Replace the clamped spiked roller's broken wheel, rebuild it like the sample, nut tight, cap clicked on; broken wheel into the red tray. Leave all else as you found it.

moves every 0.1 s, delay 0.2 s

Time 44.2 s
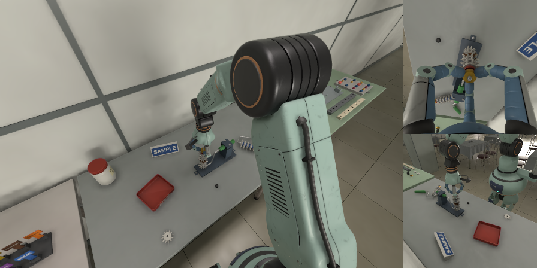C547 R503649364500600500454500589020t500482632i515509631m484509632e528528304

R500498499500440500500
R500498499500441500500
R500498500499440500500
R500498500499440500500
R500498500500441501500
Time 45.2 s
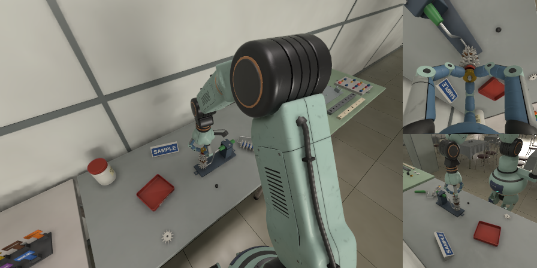C547 R503649364500600500458500409020t500482632i516508632m485509631e528528304

R500498500500471501500
R500498500500491500500
hold
hold
Rt500504498i495496496m505497496
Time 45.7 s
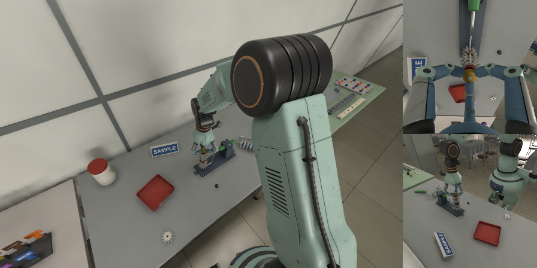C547 R503649364500600500517500401020t500482632i515509632m484508632e528528304

Rt500501499i499499499m501499499
Rt500498500i501501500m499501500
Rt500496500i503502500m497502500
hold
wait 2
Ri501501500m499501500
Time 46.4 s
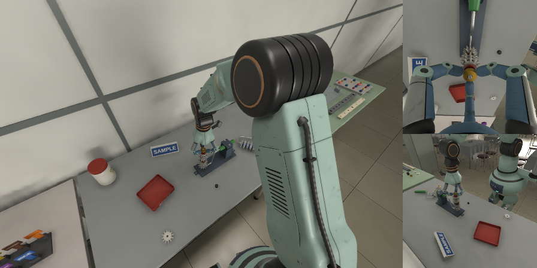C547 R503648364500600500516500401027t500478632i519511632m481510632e528528304

R500500500500507500500
R500500500500529500500
R500500500500550500500m500501501
R500500500500558500500
R500500500500560499500
R500500500500559499500t500500501
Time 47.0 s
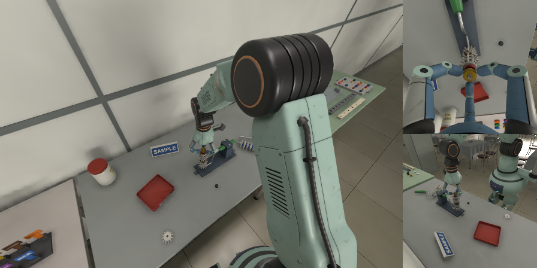C547 R503648364500600500477500403029t500477632i520512632m480511632e528528304

R500501500500560500500
R500500500500560500500
R500500500500560500500
R500500500500560499500
R500500500500560499500
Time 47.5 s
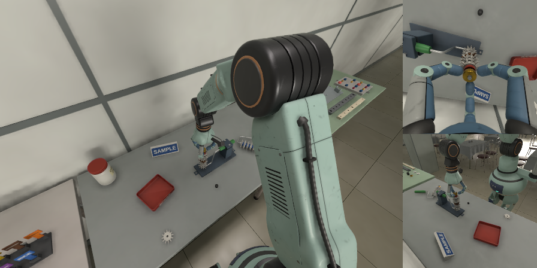C547 R503648364500600500403500477030t500477633i520512632m480512633e528528304

R500500500500560500500
R500500500500559500500
R500501500500560500500
R500501500500559500500
R500500500500559500500
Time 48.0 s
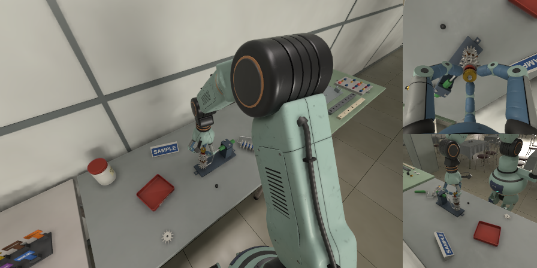C547 R503648364500600500437500578030t500477633i520512632m480512633e528528304

R500500500500559499500
R500500500500559499500
R500500500501560500500
R500500500501560500500
R500500500500560500500
